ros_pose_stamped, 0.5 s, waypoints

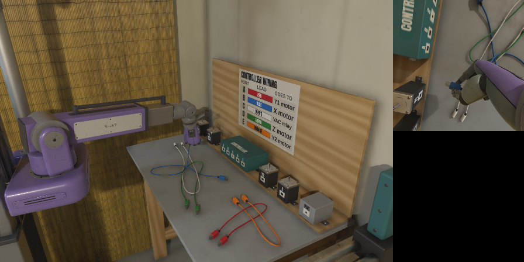R 666 296 88, 34 75 -56, -12 -56 -82, 0, tips 16 39 121, 16 62 122, 7 33 70, -8 29 64, -17 30 56. Base. Camera 251 -999 716, 28 88 -39, 95 -32 -4
pose: {position: {x: 0.6662, y: 0.2956, z: 0.0881}, orientation: {x: -0.874, y: 0.133, z: -0.128, w: 0.449}}
gripper: {position: 0.0000}
thumb: {thumb_x: 0.0156, thumb_y: 0.0386, thumb_z: 0.1214}
index: {index_x: 0.0158, index_y: 0.0619, index_z: 0.1221}
middle: {middle_x: 0.0066, middle_y: 0.0329, middle_z: 0.0704}
ring: {ring_x: -0.0078, ring_y: 0.0286, ring_z: 0.0643}
little: {little_x: -0.0170, little_y: 0.0303, little_z: 0.0564}
base: {forward: 0.0000, left: 0.0000, turn_left: 0.000}

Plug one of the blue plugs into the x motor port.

pose: {position: {x: 0.6644, y: 0.4672, z: 0.0752}, orientation: {x: -0.747, y: 0.084, z: -0.102, w: 0.651}}
gripper: {position: 0.0001}
thumb: {thumb_x: 0.0180, thumb_y: 0.0565, thumb_z: 0.1134}
index: {index_x: 0.0187, index_y: 0.0434, index_z: 0.1162}
middle: {middle_x: 0.0066, middle_y: 0.0324, middle_z: 0.0710}
ring: {ring_x: -0.0077, ring_y: 0.0292, ring_z: 0.0638}
little: {little_x: -0.0164, little_y: 0.0302, little_z: 0.0570}
base: {forward: 0.0002, left: -0.0001, turn_left: 0.000}
